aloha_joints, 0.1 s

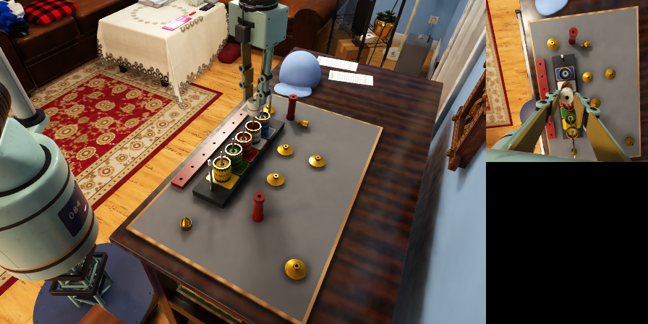R joints -18 25 114 0 42 152, 658 200 207, 0 0 -100, 72 -70 0, 37. Torso joints 186. Camera 622 -562 707, 0 70 -71, 100 0 0
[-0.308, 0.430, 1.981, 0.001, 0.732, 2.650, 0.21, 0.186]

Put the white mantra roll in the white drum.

[-0.309, 0.437, 1.984, -0.001, 0.724, 2.651, 0.18, 0.186]
